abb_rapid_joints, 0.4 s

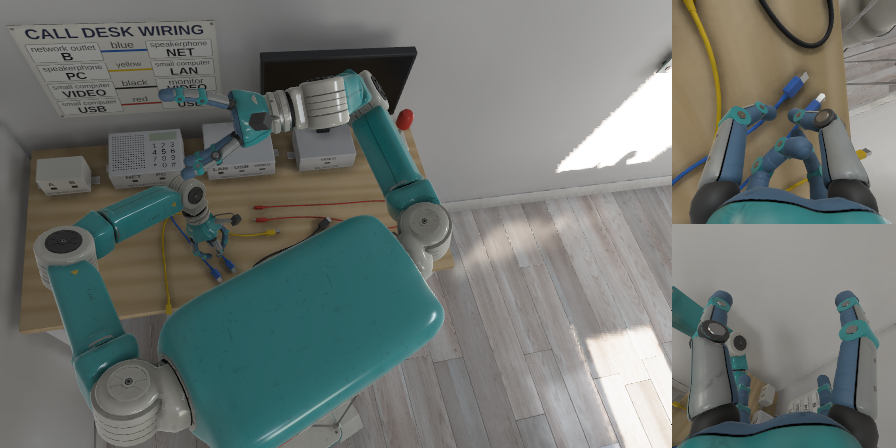R joints 84 30 -20 128 66 -64 134, 305 52 629, 27 96 -7, 96 -27 -4, 126, tips 0 -73 123, 72 0 123, 0 72 123, -72 0 123. L joints 74 20 -89 79 -78 73 -101, 359 22 45, -38 -8 -92, -91 -17 38, 0, tips 0 15 123, 20 0 123, 0 17 79, -20 0 123. Torso joints 484. Base. Camera -116 159 1196, 30 -35 -89, -54 -83 15
T_ROB_R: MoveAbsJ [83.9,30.4,-20.3,128.2,66.0,-64.3,134.0], vmax, fine, tool0;
T_ROB_R: g_MoveTo 126.1;
T_ROB_R: Set_thumb [0.0,-72.5,123.2];
T_ROB_R: Set_index [72.4,0.0,123.3];
T_ROB_R: Set_middle [0.0,72.4,123.3];
T_ROB_R: Set_ring [-72.4,0.0,123.3];
T_ROB_L: MoveAbsJ [74.5,20.2,-89.5,78.7,-78.0,72.6,-101.4], vmax, fine, tool0;
T_ROB_L: g_MoveTo 0.0;
T_ROB_L: Set_thumb [0.0,15.0,123.3];
T_ROB_L: Set_index [19.8,0.0,122.9];
T_ROB_L: Set_middle [0.0,17.1,79.0];
T_ROB_L: Set_ring [-20.3,0.0,123.3];
Set_torso [483.5];
Set_base [0.0,0.0,0.0];

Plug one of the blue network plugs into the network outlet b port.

T_ROB_L: MoveAbsJ [71.1,17.8,-88.8,75.3,-74.3,74.8,-106.3], vmax, fine, tool0;
T_ROB_L: Set_index [19.9,0.0,122.7];
T_ROB_L: Set_middle [0.0,16.8,78.7];
T_ROB_L: Set_ring [-20.1,0.0,123.3];
